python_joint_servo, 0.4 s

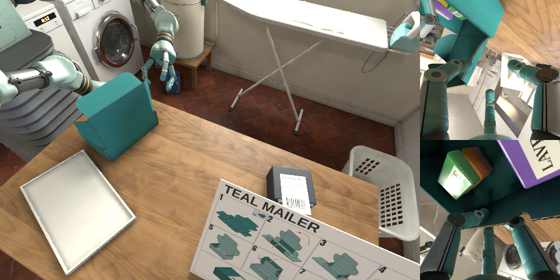R joints 98 15 -116 113 -132 50 96, 460 73 869, 25 44 -86, -96 -1 -28, 0, tips 0 -10 146, 2 5 147, -7 1 146. L joints 83 51 -96 84 -38 45 54, 605 152 973, 28 -87 -40, 44 49 -75, 66, tips 0 41 147, 36 -21 147, -36 -21 147. Torso joints 336. Base. Camera 962 -356 1466, -17 56 -81, 93 35 5
right.servo_j([1.702, 0.261, -2.029, 1.973, -2.306, 0.865, 1.671])
right.gripper.move(0.000)
right.move_thumb(0.000, -0.010, 0.146)
right.move_index(0.002, 0.005, 0.147)
right.move_middle(-0.007, 0.001, 0.146)
left.servo_j([1.454, 0.890, -1.679, 1.464, -0.658, 0.778, 0.948])
left.gripper.move(0.066)
left.move_thumb(0.000, 0.041, 0.147)
left.move_index(0.036, -0.021, 0.147)
left.move_middle(-0.036, -0.021, 0.147)
torso.move(0.336)
base.move(0.000, 0.000, 0.000)

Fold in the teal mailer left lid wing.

right.servo_j([1.684, 0.253, -2.034, 1.963, -2.320, 0.864, 1.674])
right.gripper.move(0.033)
right.move_thumb(0.000, 0.014, 0.131)
right.move_index(-0.028, -0.017, 0.115)
right.move_middle(0.023, -0.013, 0.120)
left.servo_j([1.447, 0.635, -1.648, 0.955, -0.736, 1.351, 0.521])
left.gripper.move(0.078)
left.move_thumb(0.000, 0.047, 0.147)
left.move_index(0.041, -0.024, 0.147)
left.move_middle(-0.041, -0.023, 0.147)
